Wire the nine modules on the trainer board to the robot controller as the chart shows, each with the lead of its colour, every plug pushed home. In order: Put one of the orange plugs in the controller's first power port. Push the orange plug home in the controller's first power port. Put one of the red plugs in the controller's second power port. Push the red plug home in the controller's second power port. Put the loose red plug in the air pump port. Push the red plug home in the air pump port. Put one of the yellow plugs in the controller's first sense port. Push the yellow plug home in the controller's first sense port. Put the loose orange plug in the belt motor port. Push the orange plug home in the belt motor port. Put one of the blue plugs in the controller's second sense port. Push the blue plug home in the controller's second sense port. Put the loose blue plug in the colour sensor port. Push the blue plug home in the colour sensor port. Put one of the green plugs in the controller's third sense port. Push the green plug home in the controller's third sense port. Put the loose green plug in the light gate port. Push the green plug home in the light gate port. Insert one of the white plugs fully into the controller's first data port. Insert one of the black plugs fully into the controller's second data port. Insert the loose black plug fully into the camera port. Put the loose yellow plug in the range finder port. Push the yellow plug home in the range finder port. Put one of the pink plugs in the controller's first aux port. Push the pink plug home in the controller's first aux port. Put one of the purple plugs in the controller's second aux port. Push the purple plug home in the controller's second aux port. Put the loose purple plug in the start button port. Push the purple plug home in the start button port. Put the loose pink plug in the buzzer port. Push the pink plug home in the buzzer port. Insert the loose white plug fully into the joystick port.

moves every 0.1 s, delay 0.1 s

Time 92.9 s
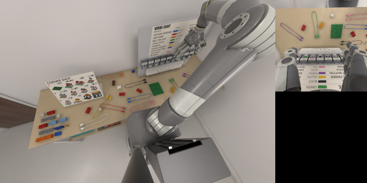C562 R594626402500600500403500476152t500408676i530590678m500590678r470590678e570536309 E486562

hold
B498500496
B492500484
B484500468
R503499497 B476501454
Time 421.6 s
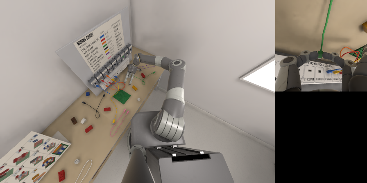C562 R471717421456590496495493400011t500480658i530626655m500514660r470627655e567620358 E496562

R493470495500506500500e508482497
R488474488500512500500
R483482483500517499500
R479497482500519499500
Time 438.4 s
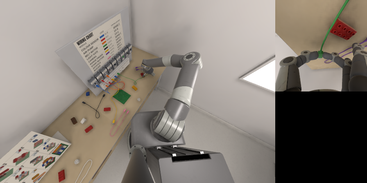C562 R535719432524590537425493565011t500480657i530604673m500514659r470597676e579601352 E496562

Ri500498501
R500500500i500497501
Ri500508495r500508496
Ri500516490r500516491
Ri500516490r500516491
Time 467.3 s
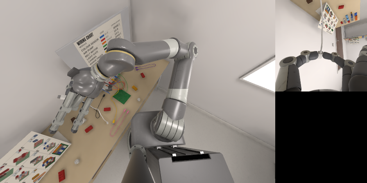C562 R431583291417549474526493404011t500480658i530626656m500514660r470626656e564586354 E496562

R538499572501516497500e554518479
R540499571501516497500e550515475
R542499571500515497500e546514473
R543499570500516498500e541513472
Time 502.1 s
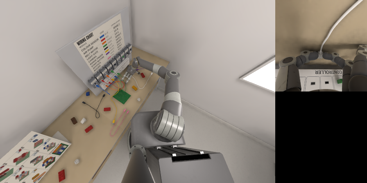C562 R468729431457590509463492407011t500480657i530620661m500514658r470616664e565644355 E496562

R500503502t500517491i500489508m500474484r500492505
Ri500490507r500492505
Ri500492506r500492505
Rt500518490r500492504
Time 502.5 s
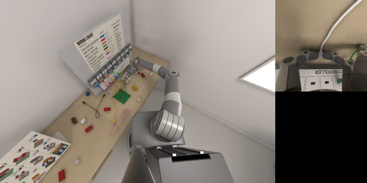C562 R468729431457590509463491407010t500481657i530619662m500514659r470606670e564644355 E496562

R502501501r500492504
R503498500
R506494498502500500500
R508490496i500492506m500473483r500497501
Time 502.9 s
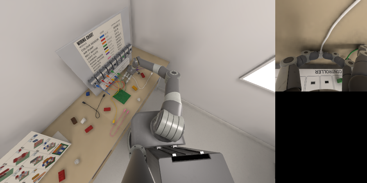C562 R469729430457590509463492407010t500481658i530618663m500514659r470597675e566643355 E496562

R509485495i500492505
R510482494t500515492i500492505m500476486r500497501e516492496
R510483493t500512494i500492505m500481490r500495502e515493496
R509486494t500509496i500492505m500486493r500496502e512492497
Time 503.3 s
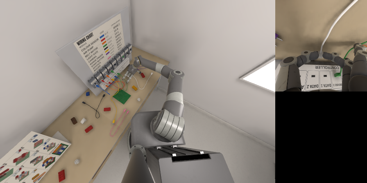C562 R473723428457590511463494407010t500481658i530607670m500514660r470594676e572640353 E496562

R505491497r500499501e507495498
Ri500498501r500502500
R500500500
hold
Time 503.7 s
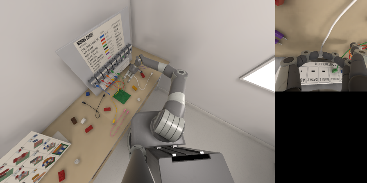C562 R475719427457590511463493407010t500481658i530600675m500514660r470592677e576638352 E496562

Rr500501499
Ri500507496r500506497
Ri500514491r500516491
Ri500515490r500516491
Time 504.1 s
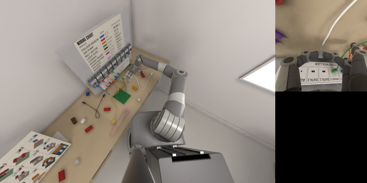C562 R475719427457590511463493407010t500481658i530602674m500514660r470595676e576638352 E496562

Ri500513490r500516490
Ri500512490r500515489
Ri500510491r500513490
Rr500509493
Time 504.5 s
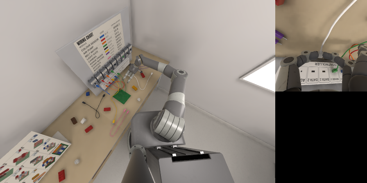C562 R475719427457590511463493407010t500481658i530619661m500514660r470615664e575638352 E496562

Rr500505496
Rr500504497
hold
hold
R499493500
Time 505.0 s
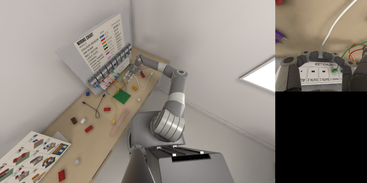C562 R475719427457590511463493407010t500481658i530626655m500514660r470626656e575638352 E496562

R498484500
R497472499499501499500e500483504
R494465497499501498500e497478506
R489468494499502497500e496479505
